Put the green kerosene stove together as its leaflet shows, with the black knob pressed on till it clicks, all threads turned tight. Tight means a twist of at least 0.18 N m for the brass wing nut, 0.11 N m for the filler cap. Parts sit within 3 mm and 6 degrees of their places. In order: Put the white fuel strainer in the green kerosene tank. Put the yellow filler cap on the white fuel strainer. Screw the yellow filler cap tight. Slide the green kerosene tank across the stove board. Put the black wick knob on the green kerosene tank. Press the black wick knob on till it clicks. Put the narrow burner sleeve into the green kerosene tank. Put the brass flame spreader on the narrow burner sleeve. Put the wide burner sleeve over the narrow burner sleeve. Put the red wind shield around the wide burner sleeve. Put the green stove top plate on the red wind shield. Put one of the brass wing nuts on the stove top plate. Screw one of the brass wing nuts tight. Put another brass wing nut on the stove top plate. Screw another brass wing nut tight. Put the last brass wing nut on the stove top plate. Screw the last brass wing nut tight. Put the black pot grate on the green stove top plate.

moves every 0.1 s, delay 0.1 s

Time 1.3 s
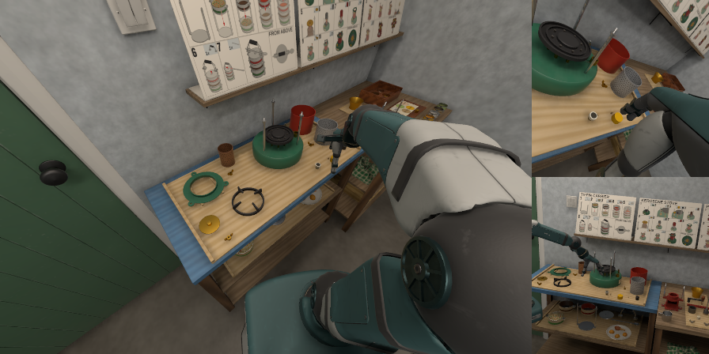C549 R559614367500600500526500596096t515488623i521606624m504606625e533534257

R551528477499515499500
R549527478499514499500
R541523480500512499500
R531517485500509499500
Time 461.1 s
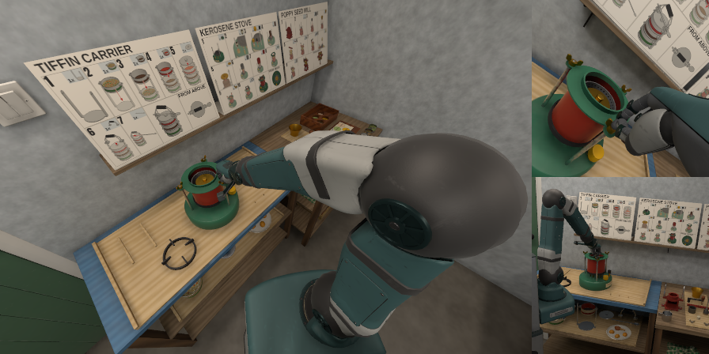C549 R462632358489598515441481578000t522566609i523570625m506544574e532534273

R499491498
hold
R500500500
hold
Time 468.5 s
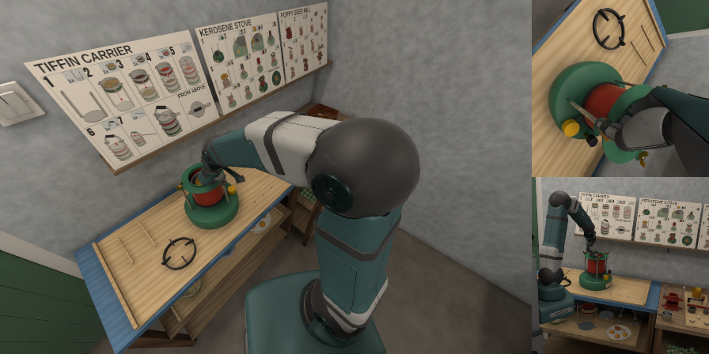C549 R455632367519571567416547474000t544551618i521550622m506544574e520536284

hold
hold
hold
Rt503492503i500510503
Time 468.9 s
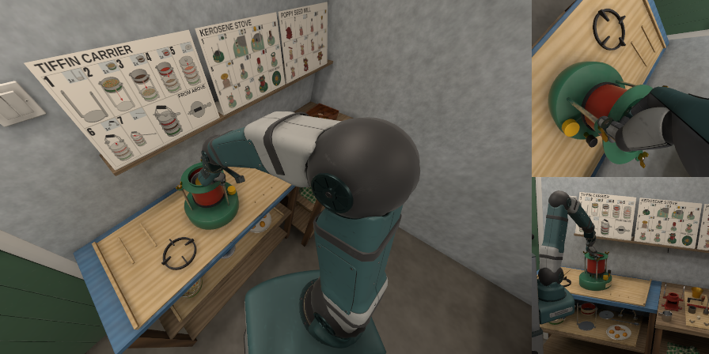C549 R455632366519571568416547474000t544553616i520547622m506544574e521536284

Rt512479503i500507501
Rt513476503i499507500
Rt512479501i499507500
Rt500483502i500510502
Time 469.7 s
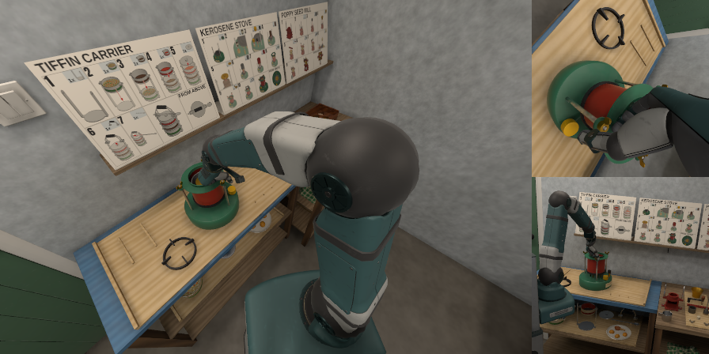C549 R455632367519571568415547475017t550524621i521567625m506544574e521536284

hold
hold
R500500502496509503500
R500499503491520507500
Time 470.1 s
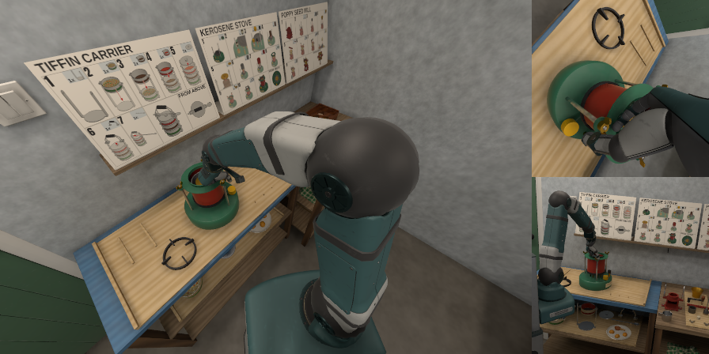C549 R455632367521573565413545478015t547526622i521568625m506544574e520536285

R501500504488527509500
R503500505487531510500
R504500504488533512500
R505500503490533514500
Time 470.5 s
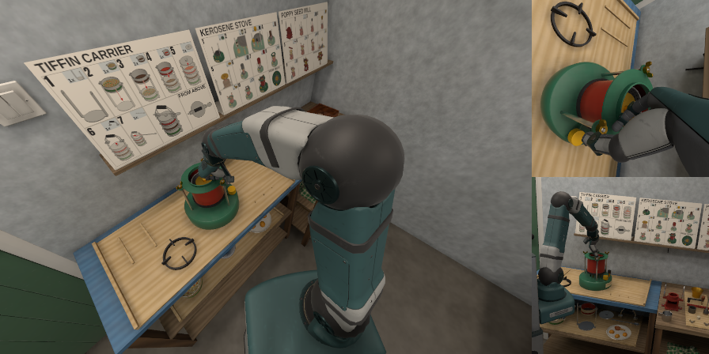C549 R457632368532587538405530511015t547526622i521568625m506544574e519537287

R506500502492533516500
R507500502493531516500
R506501501495526515500
R505501500496520512500
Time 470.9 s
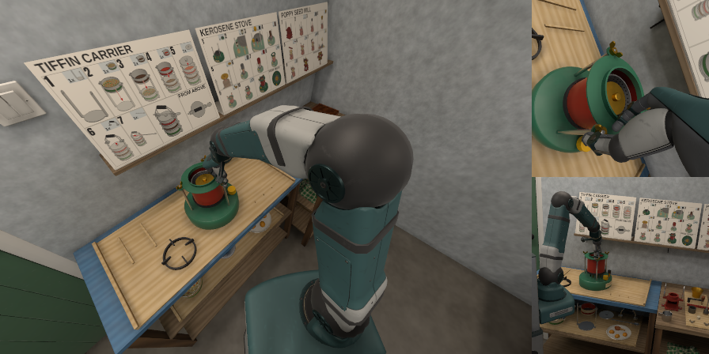C549 R459633367523596516414512549015t547526622i521568625m506544574e522537286

R503501500498511507500
R501500500
hold
hold
Rt497517499i501493501
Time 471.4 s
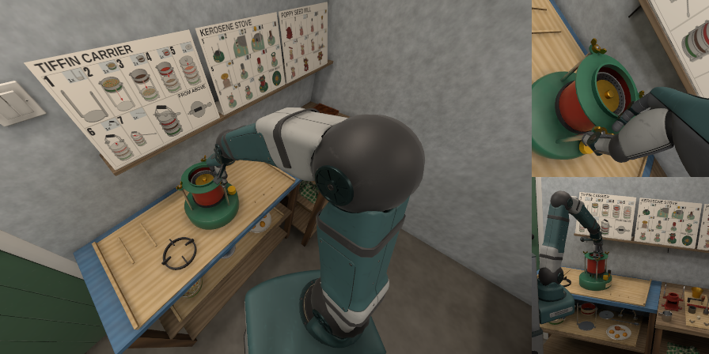C549 R459633367519597512419508557015t547526622i521568625m506544574e522536286

Rt497520497i501489498
Rt497520496i500487497
Rt497521494i499486495
Rt497525491i499487495
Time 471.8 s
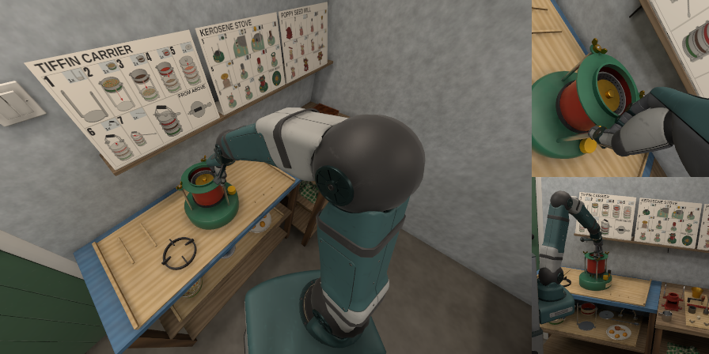C549 R459633367519597513418508557000t544537622i522560624m506544574e522536286

Ri499486495
hold
Rt497521491
hold
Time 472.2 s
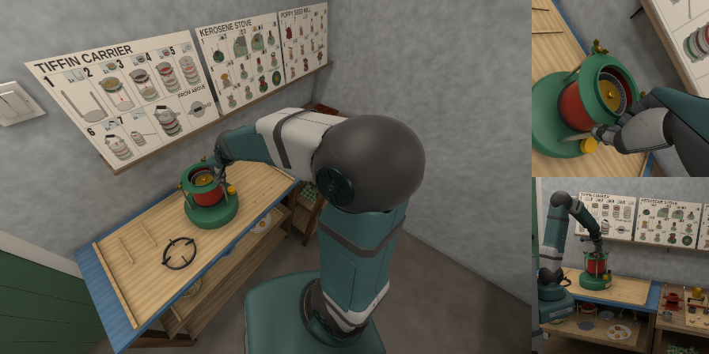C549 R459633367519597513418509557000t544540622i522558624m506544574e522536286

hold
Rt508492497i499507500
Rt508491497
Rt508491496i498507499
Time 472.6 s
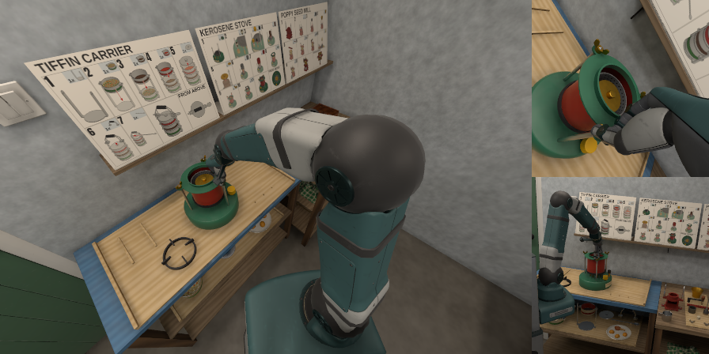C549 R459633367519597513418508557000t546538620i521560624m506544574e522536286

Rt507487497i500507499
Rt503490500i501507500
Rt497495503i501504501
Rt494500504i500501502
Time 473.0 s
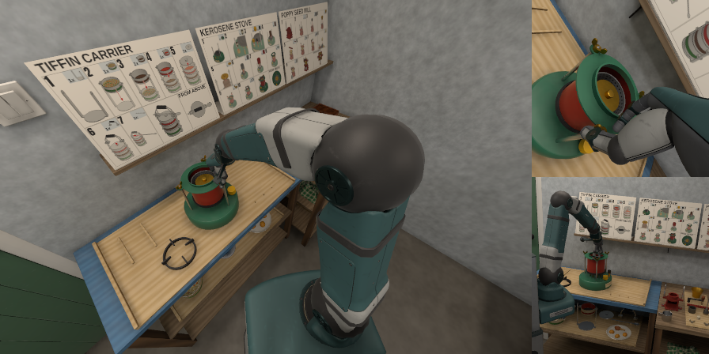C549 R459633367519597513418508557017t554525618i521569624m506544574e522536286

Rt494501503i500499501
Ri500499501
hold
Rt499500500
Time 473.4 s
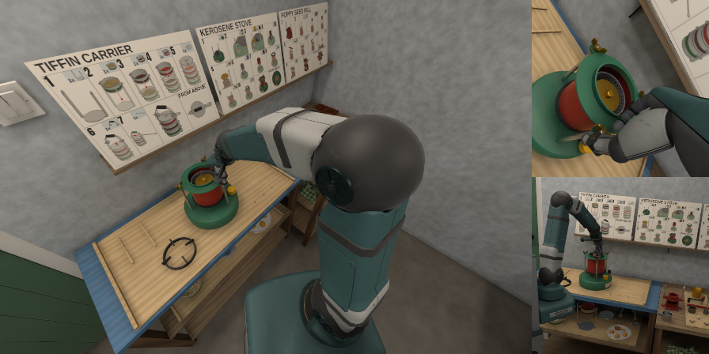C549 R459633367519597513418508557016t547525621i521569625m506544574e522536286

hold
R500499500
R500494500
R501489500
R501488500
R501491500
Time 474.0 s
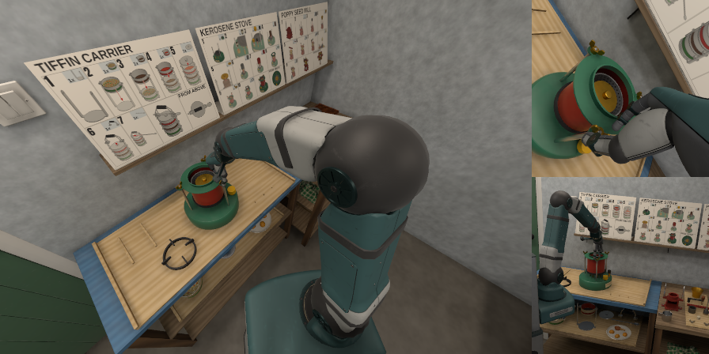C549 R459630367519597513418508557016t547525621i521569625m506544574e523536284

R500495501
hold
R501499500
hold
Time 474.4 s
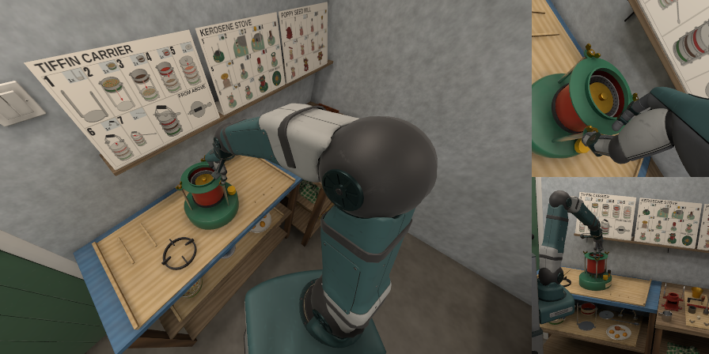C549 R459628367519597513418508557016t547525621i521569625m506544574e524536284

Rt485496503i495507500
Rt471480503i494520500
Rt476469503i495531500
Rt484472500i498526499
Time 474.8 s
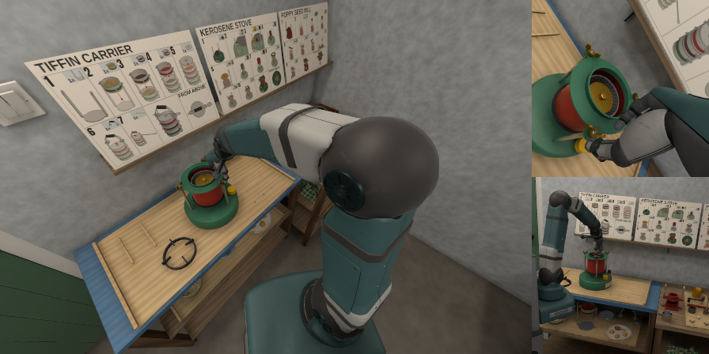C549 R460628367519597513419508557033t528514625i516582626m506544574e524536284

R500500500t492483498
Rt494490497i500507498
Rt497494498
hold
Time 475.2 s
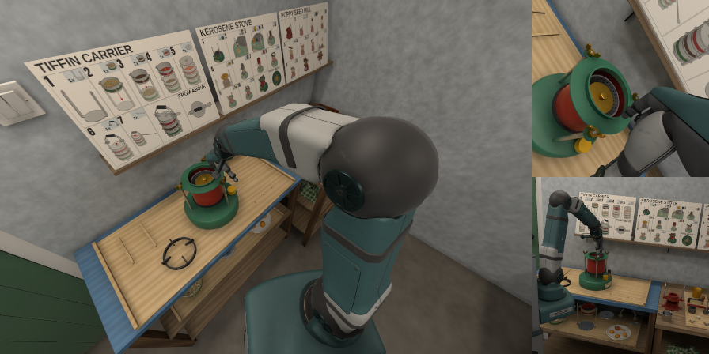C549 R460628367519597513419508557069t516490623i515604624m506544574e524536284

hold
hold
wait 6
R495500489499500502500t500513502i500494502
R490499476499500504500t500518502i500489502
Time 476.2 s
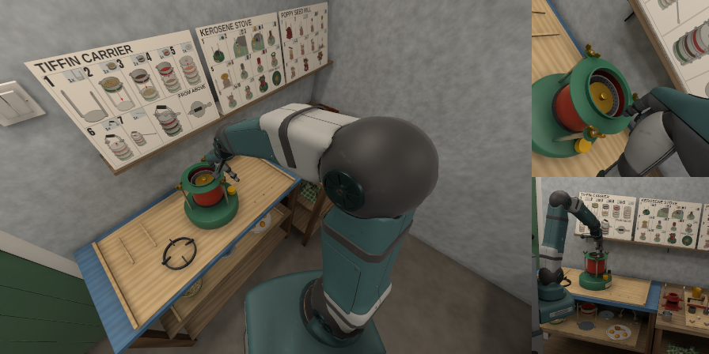C549 R459628366518598512419508558069t515490623i515604624m506544574e524535283

R484498461498500506500t500516501i500488501
R480500452497500507500t500511500i500489500
R477507448496501508500t500511500i500491500
R476516448494502509500t500507500i500489500
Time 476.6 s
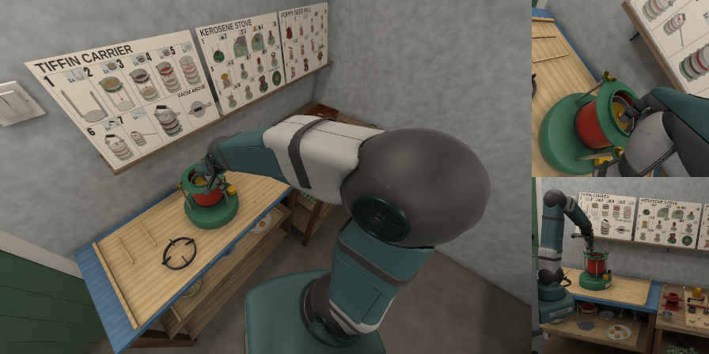C549 R451629348508599509418502558043t515508625i515589626m506544574e528534275

R478528452494503509500i500498500
R481539458493504510500t501513499i501490500m500500498
R484548463493505510500t499500500i500499500m500499500
R485552466493506510500t500511499i501486499m500500499
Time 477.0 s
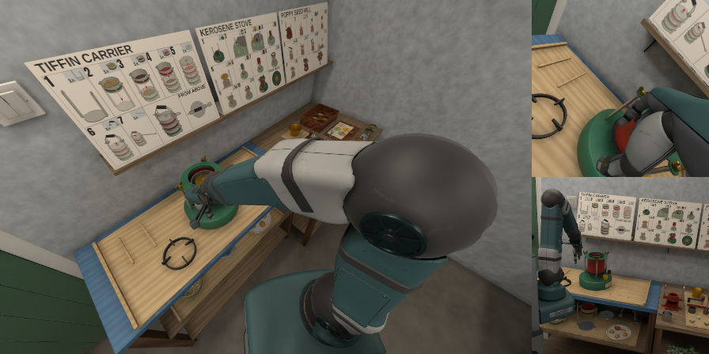C549 R443644330495600500422496562028t516519624i516580626m506544573e525534276

R486553468492506509500t499495500i499500499m500500501
R487552469492506509500t500496500
R488550471492505509500
R489547473493504508500i500502500
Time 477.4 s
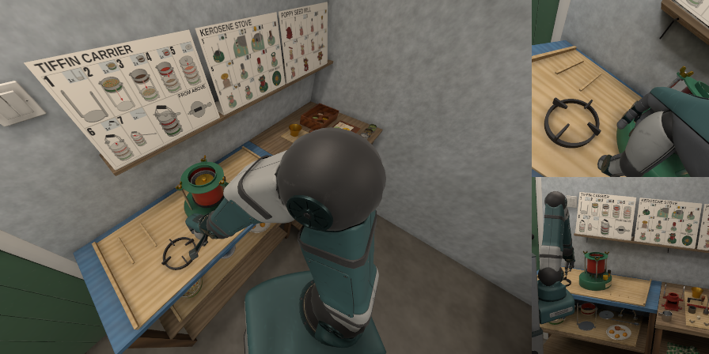C549 R438665318482598490428494569032t515515624i515579625m506544574e508539284

R491537478494503506500
R494525484496502504500
R497512492498501503500
R499504497
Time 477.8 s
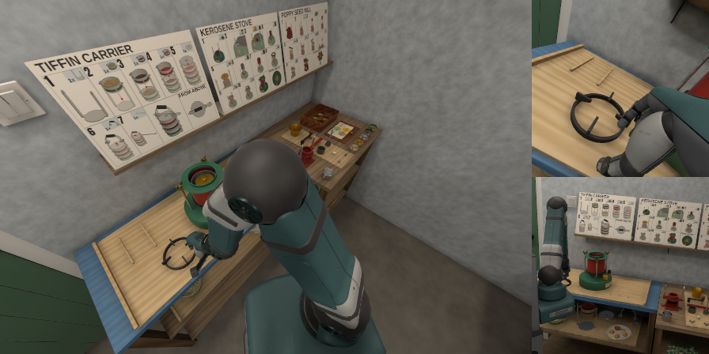C549 R435676311475596485431494572033t515514624i515580625m506544574e496546288

hold
hold
R488503499500499500500
R476507499499497500500
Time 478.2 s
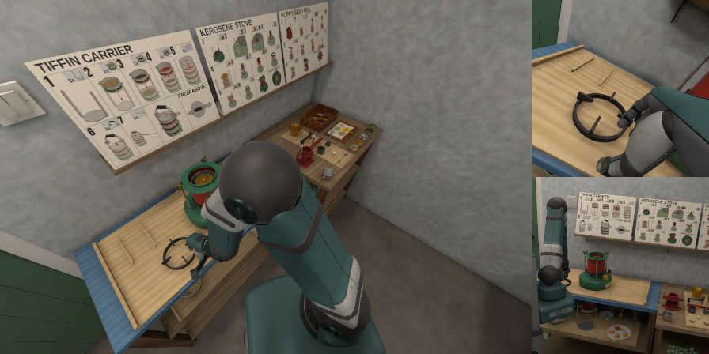C549 R433677311475595484430493571033t515514624i515580625m506544574e495547288

R471510499499497500500
R473512499500497500500
R483514499
R493515499
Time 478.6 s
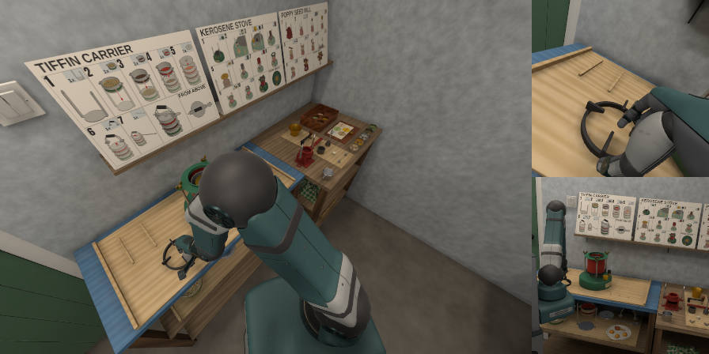C549 R423682310476596483427494569033t515514624i515580625m506544574e487552289

R499510500
R500504500
R500500500
hold
Rt500506500i500495500
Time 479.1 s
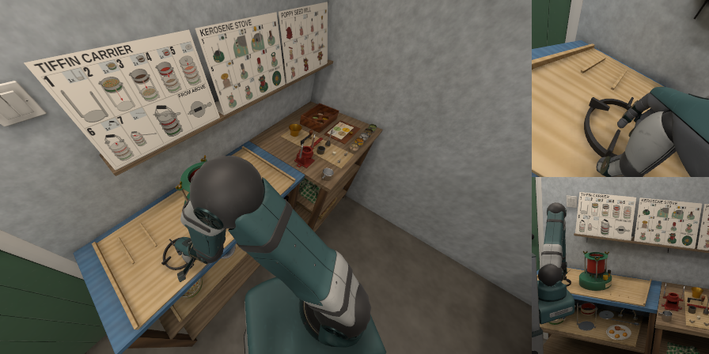C549 R422685310476595483428494569033t515514624i515580625m506544574e485554290

hold
Ri500495500
Rt500504500i500496500
Rt500504500i500496500
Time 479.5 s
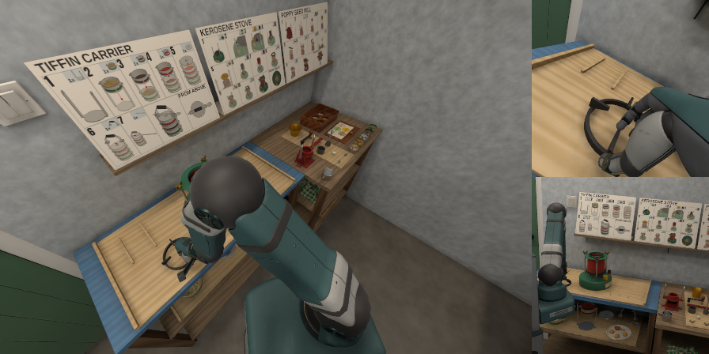C549 R422685310476595483428494569024t515520624i515574625m506544574e485554290

Ri500496500
Rt500504500i500496500
Rt500499500i500496500
Rt500501500i500500501
Rt501509498i501492498m500500499
Rt501519495i502484495m500500497
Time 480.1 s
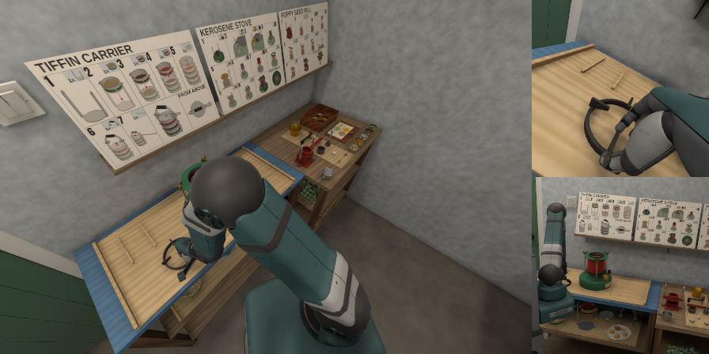C549 R422685310476595483428494569018t515523624i515569625m507544573e485554290

Rt502524493i503478493
Rm500500497
Rt502523493i503478493m500500497
Rm500500497
Rm500500497
hold
R500498500m500500497
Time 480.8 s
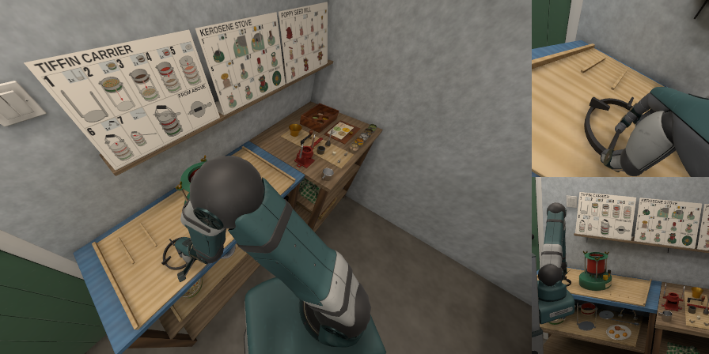C549 R422685310476596483427494569017t515524624i515569625m507544567e485554290

R500489500
R501477501m500500497
R502465504500501500500
R504457508500502500500
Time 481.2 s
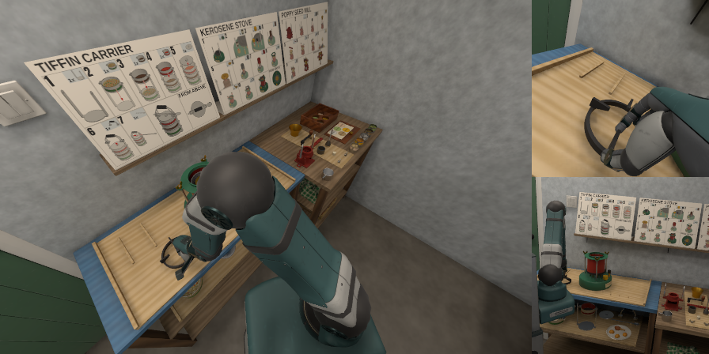C549 R423677311476596483428494569017t516525624i515569625m507544564e491549288

R505453512500503500500t501522494m500501498
R505451513500503500500
R505449514500503500500
R505449514500503500500
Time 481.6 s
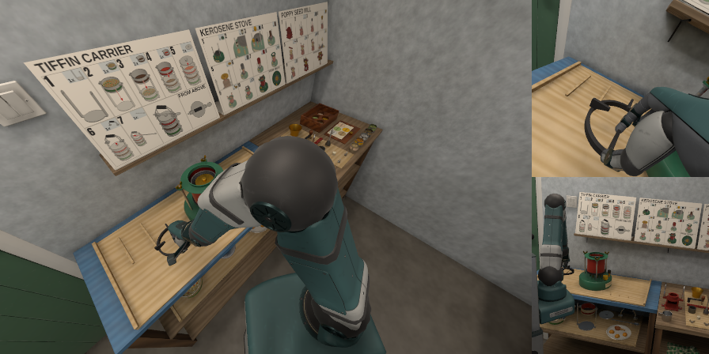C549 R424656316475596484431495572018t515524624i515569625m507545562e508539282

R506449514501503500500
R505449514501503500500
R505450514500503500500
R506451516500504500500
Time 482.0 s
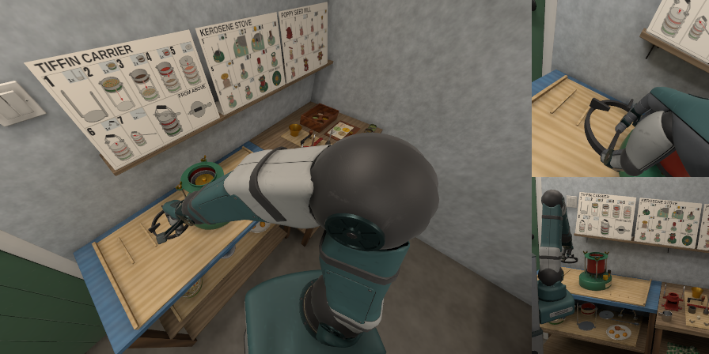C549 R426635321475596485434495575018t515524624i515569625m507545562e523535275

R509456523500506500500
R513463531501508501500
R516478540501509500500
R518490546501510500500
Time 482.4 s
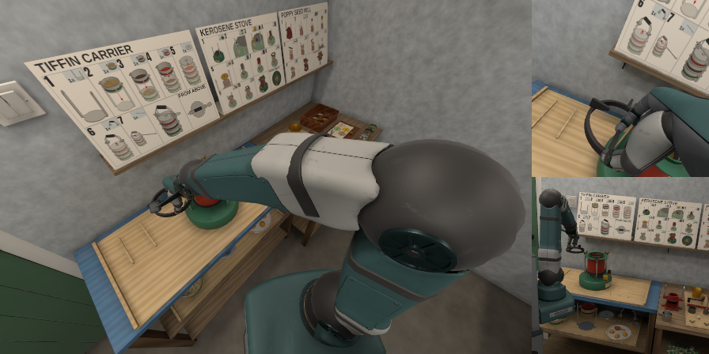C549 R431620333473595488443494582018t515524624i515569625m507545562e529534273

R519498550500511500500
R520501550500511500500
R520503547501510500500
R518504542501509500500
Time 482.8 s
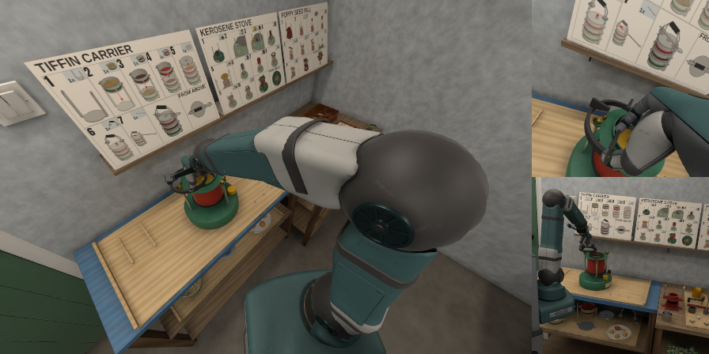C549 R438620353472596491456495590018t515524624i515569625m507545562e526534278

R513509529501506500500
R507512515
R504509506
hold
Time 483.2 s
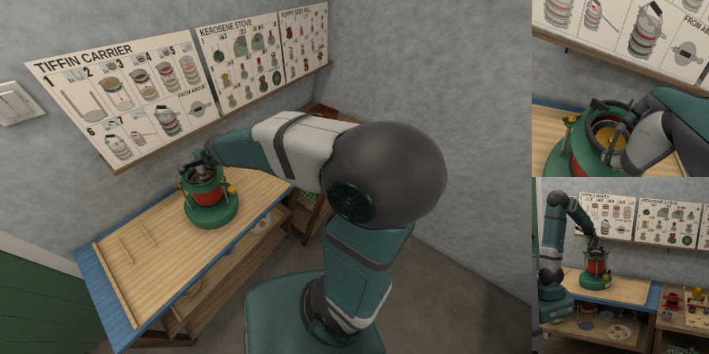C549 R441624360472596493461495592018t515524624i515569625m507545562e523535281

hold
R501499500501500501500
hold
hold
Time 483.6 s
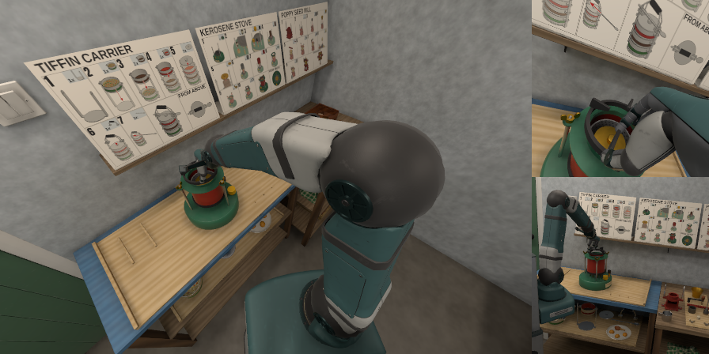C549 R441624361471596494461494592018t515524624i515569625m507545562e524535281

R500499503497501499500
R498498505494503497500
R498498505494503497500
R498499504496502498500
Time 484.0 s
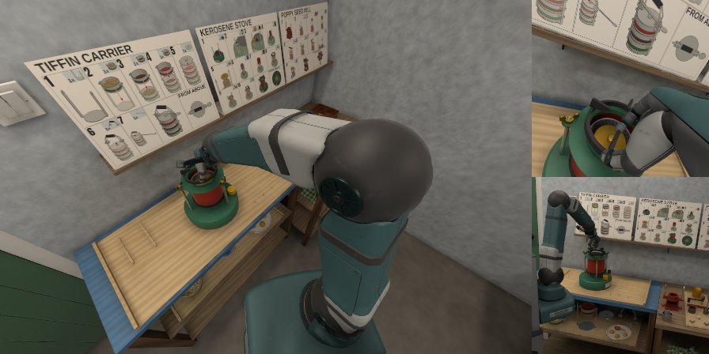C549 R440624362474596488464501593018t515524624i515569625m507545562e522536283

R500503502498501499500
R500505501
R500503501500500500500
hold
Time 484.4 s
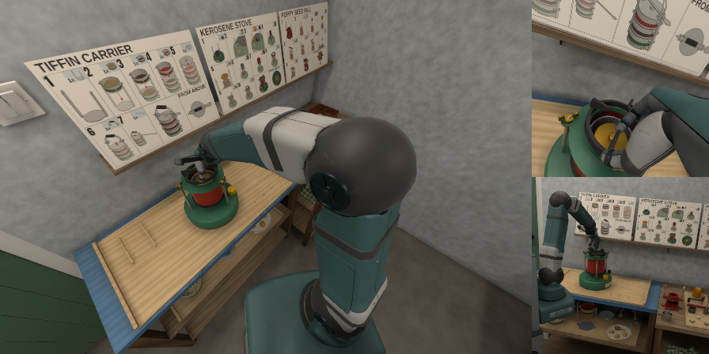C549 R440626362475596486464504593018t515524624i515569625m507545562e520537285

hold
R502499499t500522494
R503499497
R503499497
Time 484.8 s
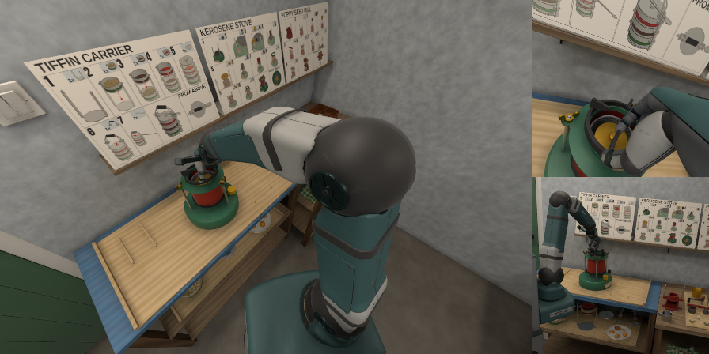C549 R440626362475596486464504593018t514524624i515569625m507545562e521536285

R502499498
R501500499
R501501499501500501500
R501502499502499501500
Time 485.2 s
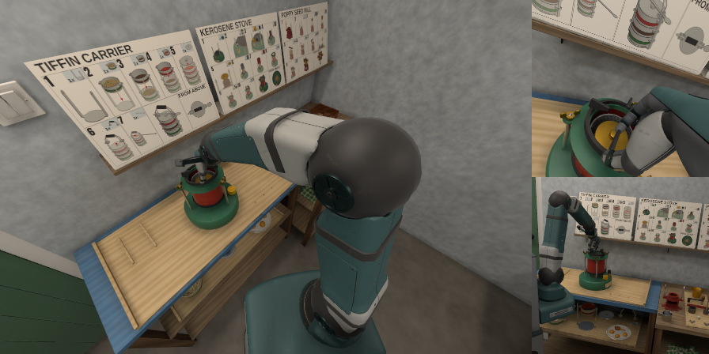C549 R441626361475596487464504593018t514524624i515569625m507545562e521536284

R502503499503499501500
R502503499503499501500
R501503499503499501500
R501502499503499501500
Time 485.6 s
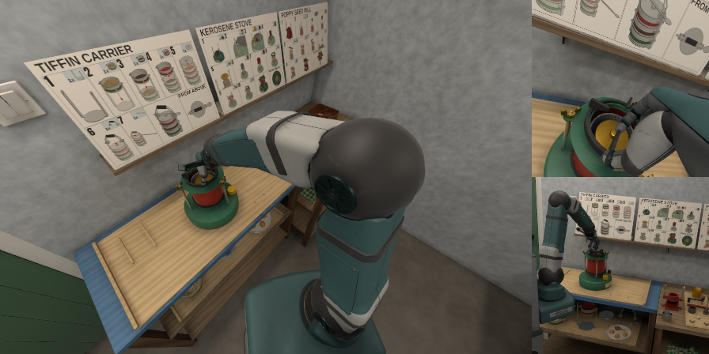C549 R441628361473596490463500593018t514524624i515569625m507545562e521536284

R501501500503499501500
R501500500
hold
Rt503523493
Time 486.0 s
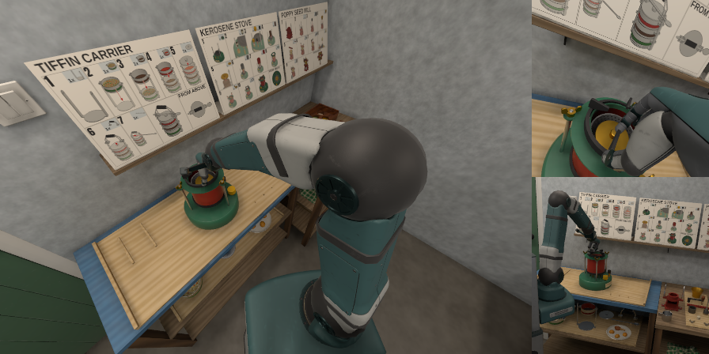C549 R441628361473596491462497592018t514524624i515569625m507545562e522536283

hold
hold
R501501500501501502500
R501502499501502503500
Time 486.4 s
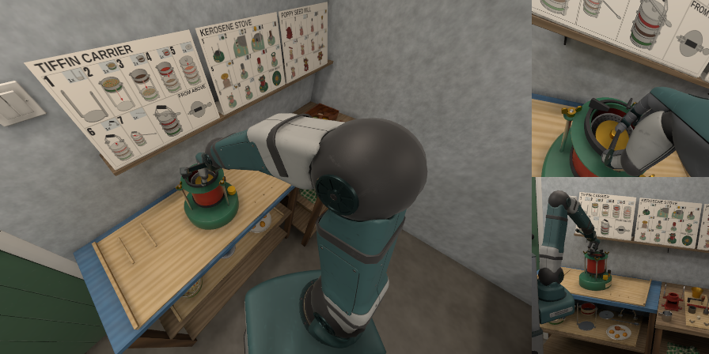C549 R441629361472596492462497593018t514525624i515569625m507545562e522536283

R501502499502501503500
R501502499503500502500
R502502500503499502500
R502502500503499501500
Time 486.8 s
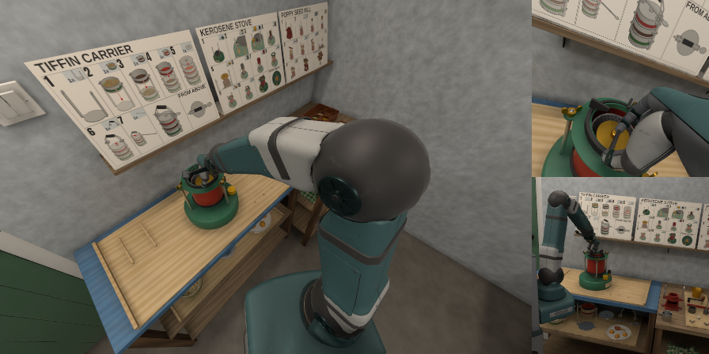C549 R441630360469595495463493593018t514525624i515569625m507545562e522536283

hold
R500500500501500501500
hold
hold
